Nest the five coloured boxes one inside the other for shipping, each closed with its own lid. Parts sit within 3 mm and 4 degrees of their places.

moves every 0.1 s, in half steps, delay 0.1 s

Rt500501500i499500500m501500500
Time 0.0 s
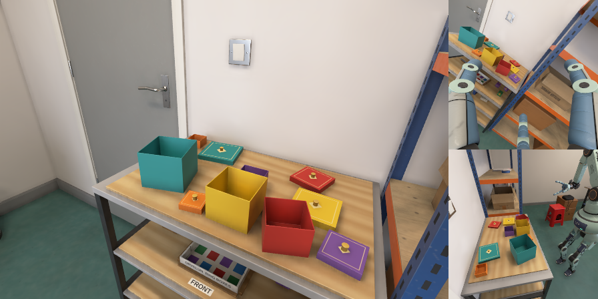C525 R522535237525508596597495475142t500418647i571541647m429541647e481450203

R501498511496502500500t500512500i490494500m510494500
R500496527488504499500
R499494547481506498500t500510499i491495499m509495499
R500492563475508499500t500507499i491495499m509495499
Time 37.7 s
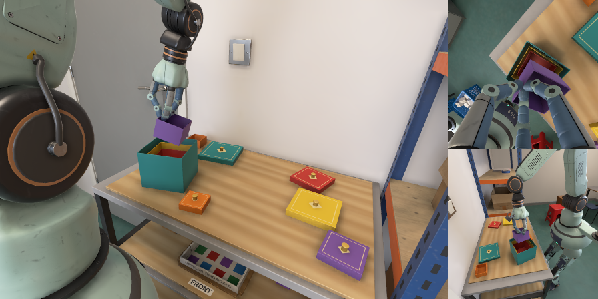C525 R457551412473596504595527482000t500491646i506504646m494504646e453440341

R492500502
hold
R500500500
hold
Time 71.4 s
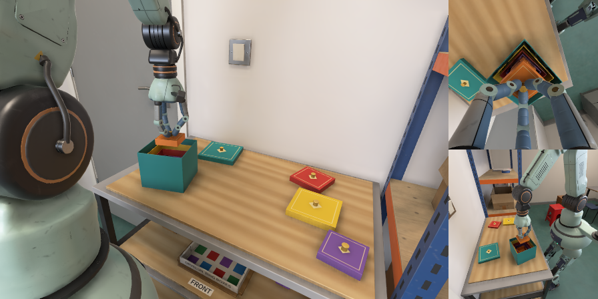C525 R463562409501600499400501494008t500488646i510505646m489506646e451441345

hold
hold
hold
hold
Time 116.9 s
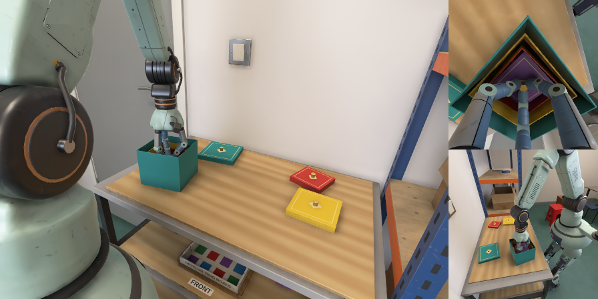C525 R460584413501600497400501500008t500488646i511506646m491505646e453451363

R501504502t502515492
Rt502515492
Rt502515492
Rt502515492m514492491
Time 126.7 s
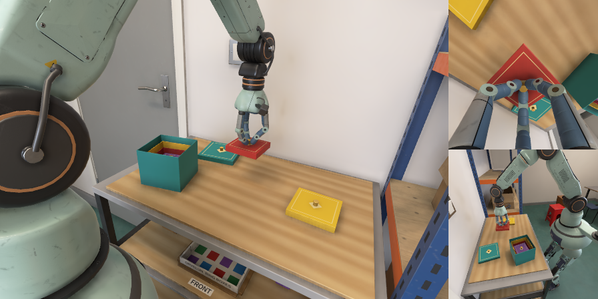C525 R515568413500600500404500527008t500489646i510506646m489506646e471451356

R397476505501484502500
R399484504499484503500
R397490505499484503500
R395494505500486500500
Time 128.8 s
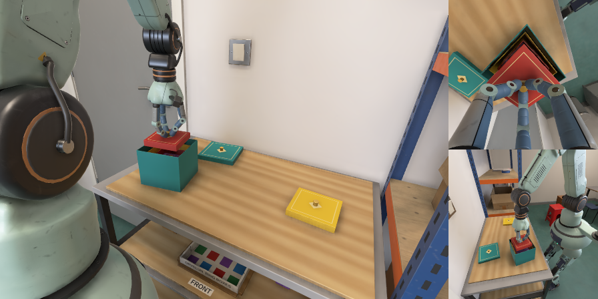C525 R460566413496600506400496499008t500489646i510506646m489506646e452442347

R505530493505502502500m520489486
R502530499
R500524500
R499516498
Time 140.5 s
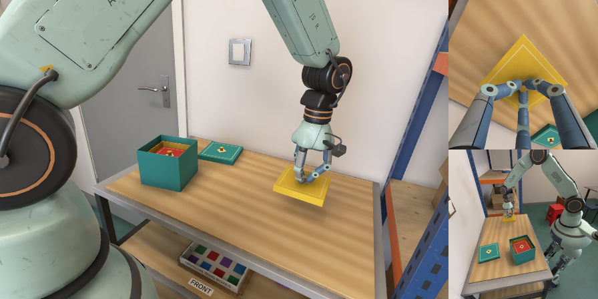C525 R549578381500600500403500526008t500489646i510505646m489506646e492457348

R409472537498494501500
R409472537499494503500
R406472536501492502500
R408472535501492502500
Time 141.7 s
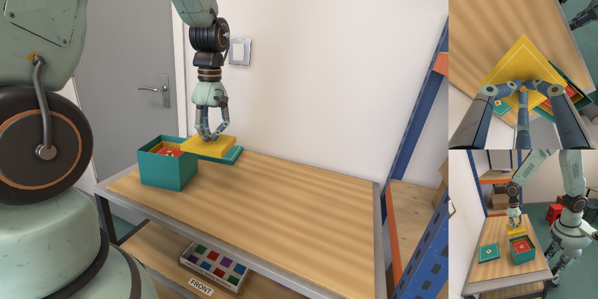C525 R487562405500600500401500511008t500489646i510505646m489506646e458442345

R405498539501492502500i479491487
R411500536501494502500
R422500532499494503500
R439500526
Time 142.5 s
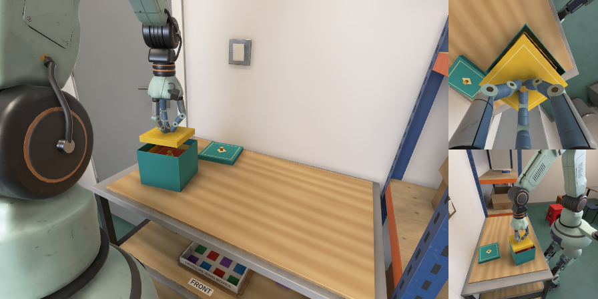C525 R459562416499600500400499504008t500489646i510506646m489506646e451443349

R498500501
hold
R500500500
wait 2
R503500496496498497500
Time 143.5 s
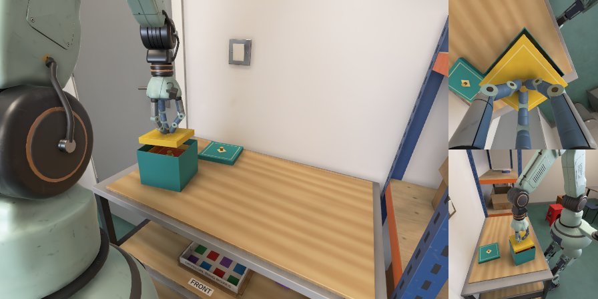C525 R460563414503600495400503503008t500489646i510506646m489506646e450444351

R501524497497500499500
R500522500
R501518502
hold
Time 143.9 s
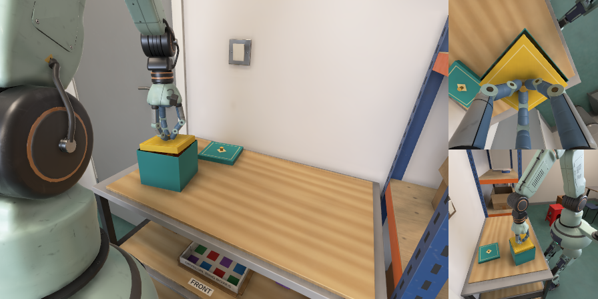C525 R460568414504600493400504502008t500489646i510506646m489506646e451446355

hold
hold
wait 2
R499502498
hold
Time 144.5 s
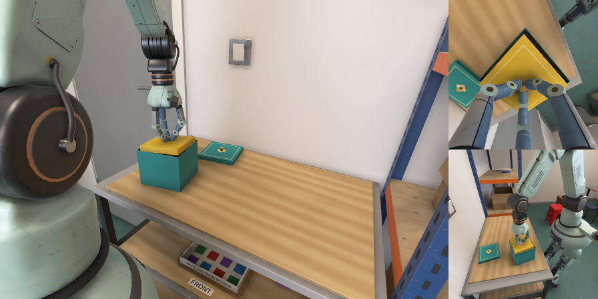C525 R460569414504600493400504502008t500489646i510506646m489506646e451446355

R499506498
R500508500499500498500
R500510500
R500508500
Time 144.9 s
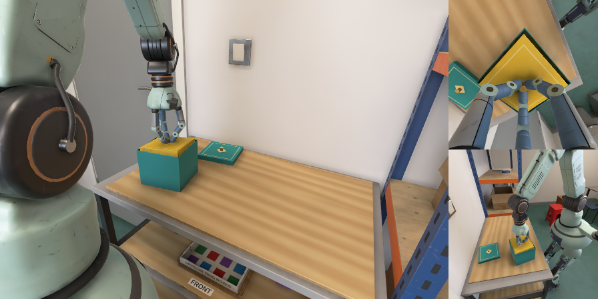C525 R460570414505600492400505502008t500489646i510506646m489506646e451447356

R501504497
R502500495
R502500495
R503502496502500504500
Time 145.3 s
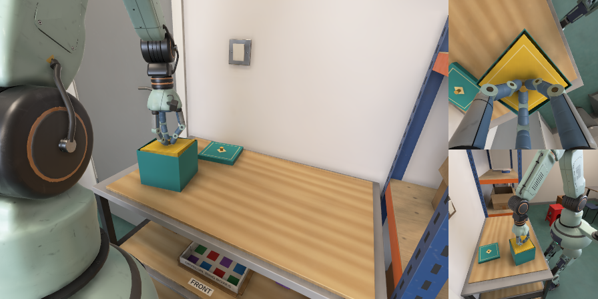C525 R460571413505600493400505502008t500489646i510506646m489506646e451447356

R502506495507500505500
R504508494510500506500
R502510495510500506500
R502510495508500503500i479491486m520489487
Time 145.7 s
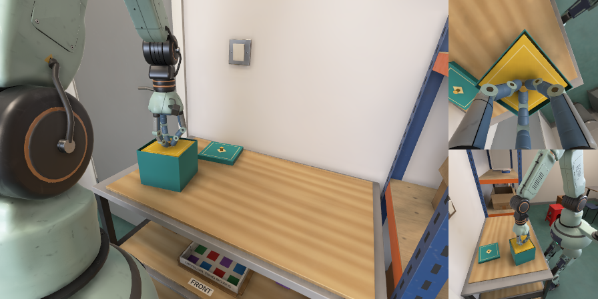C525 R461573412500600499400500502008t500489646i510506646m489506646e452446354

R501508497
R498506501
R496508504500502500500
R494506505
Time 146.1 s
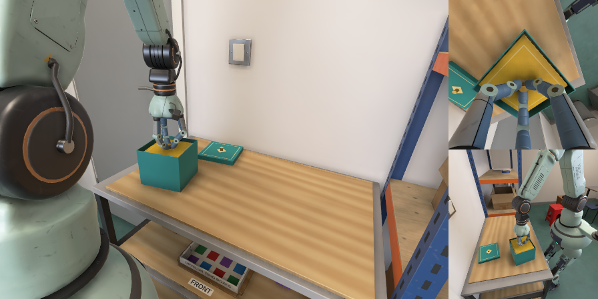C525 R460574412500600501400500503008t500489646i510506646m489506646e452446354

R496506504500502500500
R497508504
hold
hold
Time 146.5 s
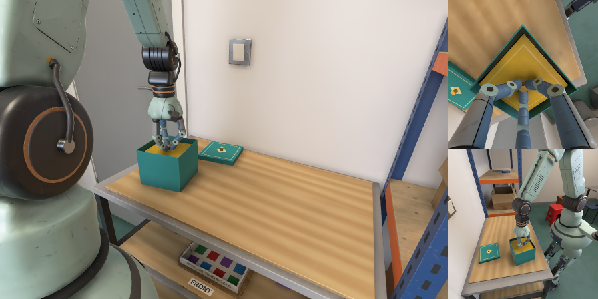C525 R460575413500600501400500504008t500489646i510506646m489506646e452447355

hold
Rt500507496i489495494m511495494
R500500500t500501500i499500500m501500500
R500498500t500498500i502501500m498501500
Rt500496500i503502500m497502500
R500496500t500494499i505503499m495503499
R500492500i505503500m495503500
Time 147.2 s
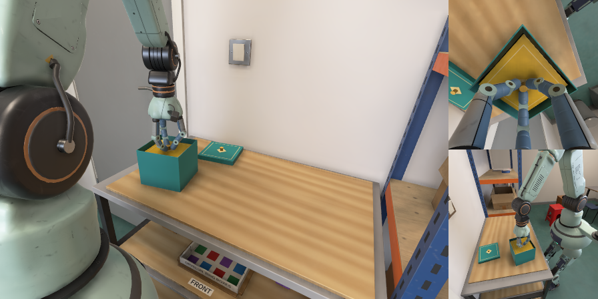C525 R460575413500600501400500504014t500485646i513507646m486508647e452446355

R500488500t500497500m497501500
R500482500
R500476500
R500472500
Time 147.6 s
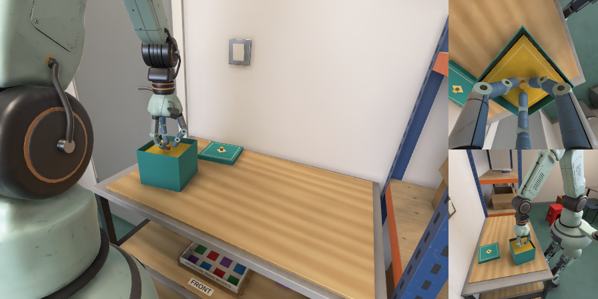C525 R460572413500600501400500504023t500481646i517510646m483510646e451445352

R500472500
R500474500
hold
R500496500
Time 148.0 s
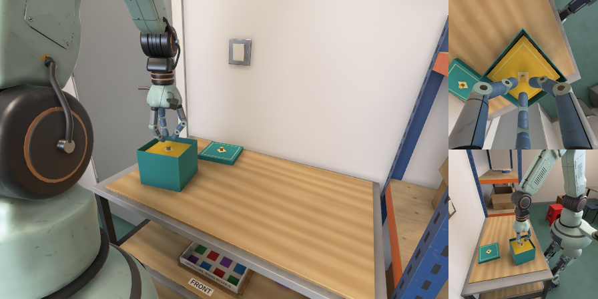C525 R460566413500600501400500504023t500481646i517510646m483510646e451443349

hold
hold
R515500517
R533500535
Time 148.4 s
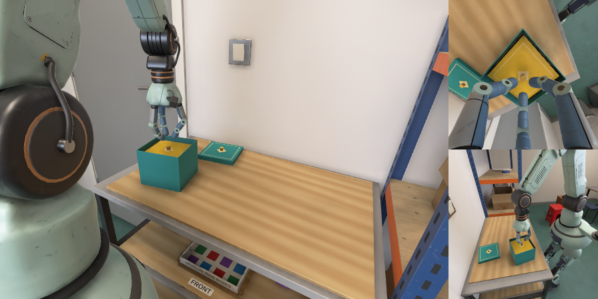C525 R461566414500600501400500504023t500481646i517510646m483510646e451444350

R551502553498502501500
R562500565
R568500573500502500500
R572502576
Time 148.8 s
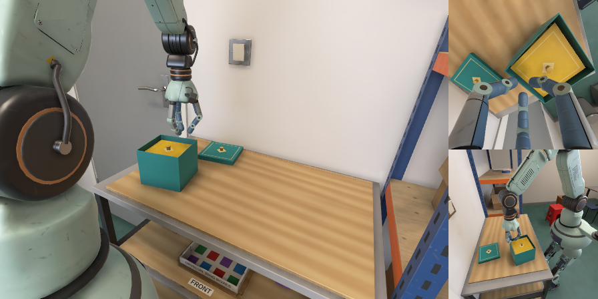C525 R472566426500600500400500505023t500481646i517510646m483510646e455448357

R570512572502502499500
R567522572502502499500
R562540565500502500500
R556554559
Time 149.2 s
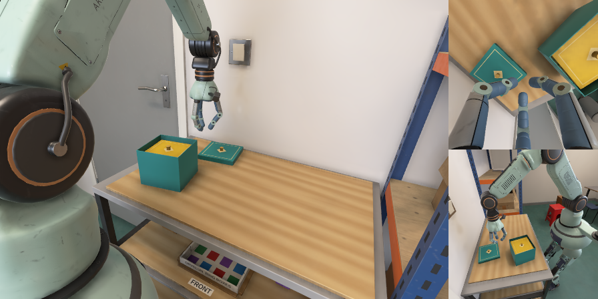C525 R487569442499600500400499506023t500481646i517510646m483510646e463459369

R549560554502502499500
R544558547
R536548536502502499500
R524534526
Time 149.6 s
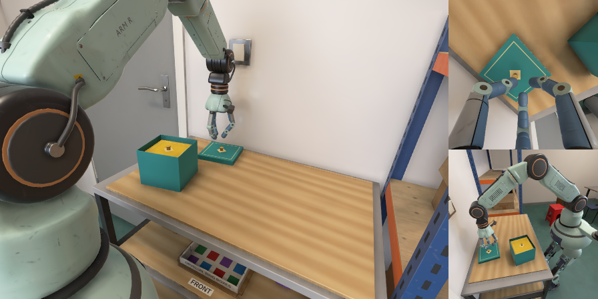C525 R498583453499600499400499508023t500481646i517510646m483510646e471477383

R515522517
R510514511
hold
hold
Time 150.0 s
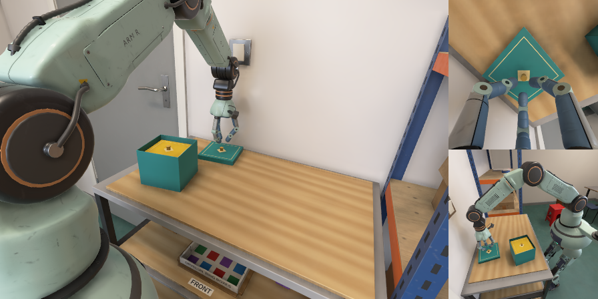C525 R501586456499600500400499508023t500481646i517510646m483510646e473481385

hold
hold
hold
R500516500
R497530499499500498500
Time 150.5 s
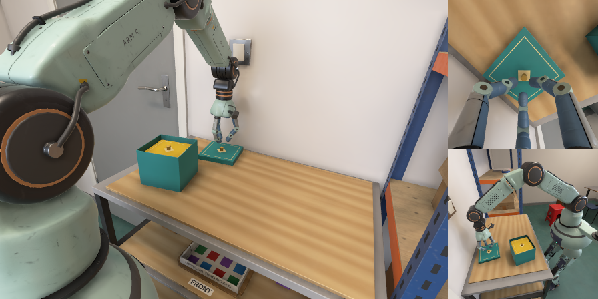C525 R501587456499600500400499508023t500481646i517510646m483510646e473482385

R497534499
R497530499
R498524501
R500518500
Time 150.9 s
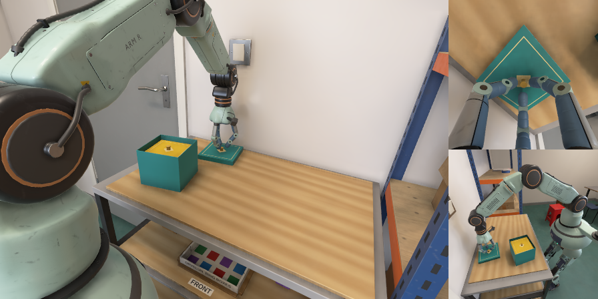C525 R500594456500600500400500508023t500481646i517510646m483510646e473485387

R500510500
hold
hold
Rt500504500i496498500m504498500
hold
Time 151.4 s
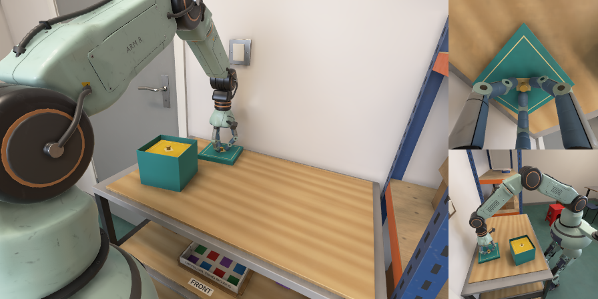C525 R500596456500600500400500508023t500481646i517510647m483509646e473486387

Rt500504500i496498500m504498500
Rt500504500i496497500m504498500
Rt500504500i496497500m504498500
Rt500502500i496497500m504498500
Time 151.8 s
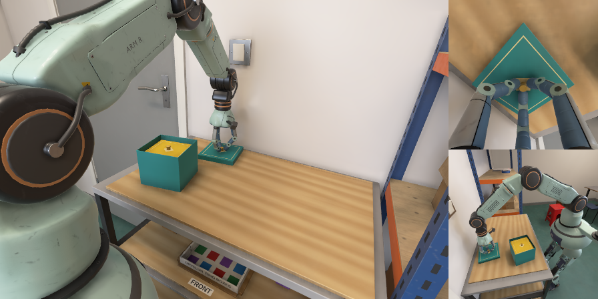C525 R500595456500600500400500508012t500486647i512507647m487507647e473485387

Rt500503499i496498498m504498498
Rt500509495i489494493m511494493
Rt500515492i482490488m518490488
Rt500516491i481489487m519489487
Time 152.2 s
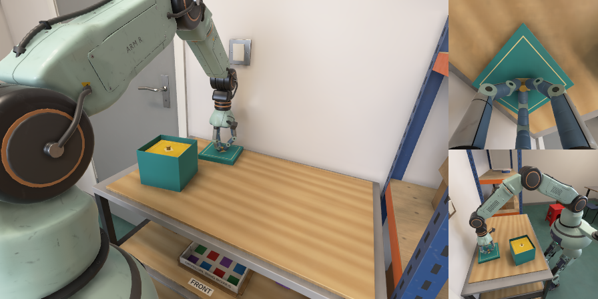C525 R500596456500600500400500508009t500487646i511506646m489506646e473486387

R500498500t500515492
R500494500
R500486500
R500478500
R499472498
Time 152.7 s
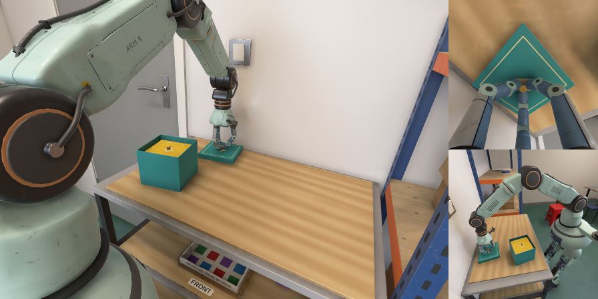C525 R500593456500600500400500508008t500488646i510506646m489506646e473484387

R499464498
R500460500
R500464500
R500470500
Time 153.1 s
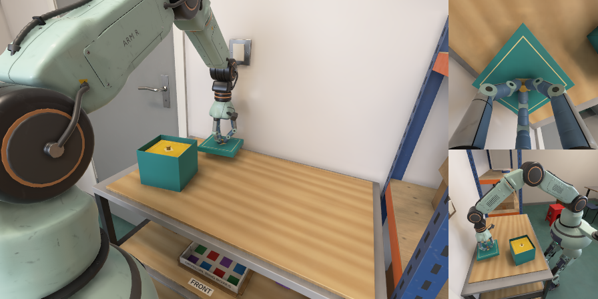C525 R500586456500600500400500508008t500488646i510506646m489506646e472480384

R500482500
R500494500
hold
hold
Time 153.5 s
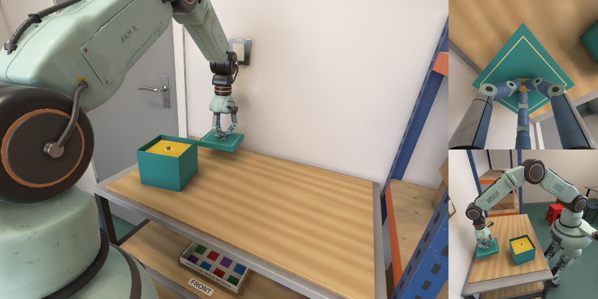C525 R500582456500600500400500508008t500488646i510506646m489506646e472479384

R488476490
R477452480
R467434470
R460430464500498500500
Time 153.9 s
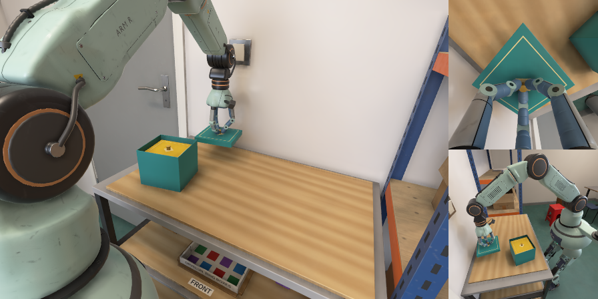C525 R496574452500600500400500508008t500488646i510506646m489506646e469470379

R452436457
R446452451498498501500
R438472444
R431488438498498501500
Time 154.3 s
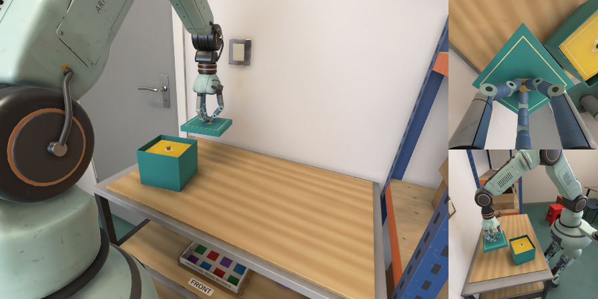C525 R484563441500600500400500506008t500488646i510506646m489506646e461457368

R425496435
R423498431497498499500
R426500432
R432500440498498501500
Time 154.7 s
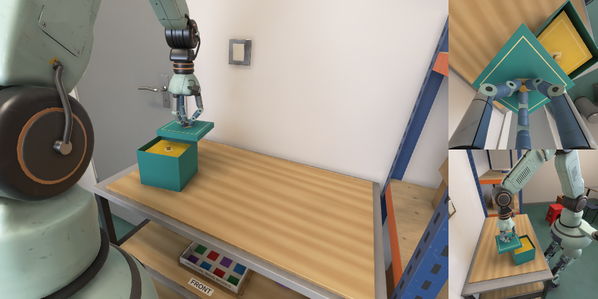C525 R467562426501600500400501505008t500488646i510506646m489506646e454448357

R448500454
R463500467i482491488m518488488
R476500479
R484500486
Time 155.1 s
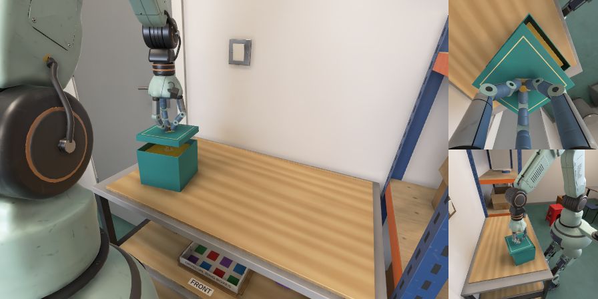C525 R458562418501600499400501505008t500488646i510506646m489506646e450444352

hold
hold
hold
R500500500500498500500
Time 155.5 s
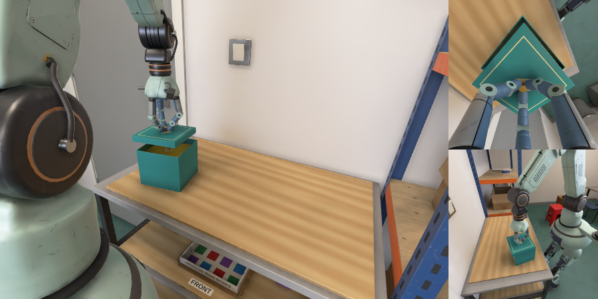C525 R457562418501600499400501505008t500488646i510506646m489506646e450444351

hold
hold
hold
R503500496497500499500
R503502492496500497500
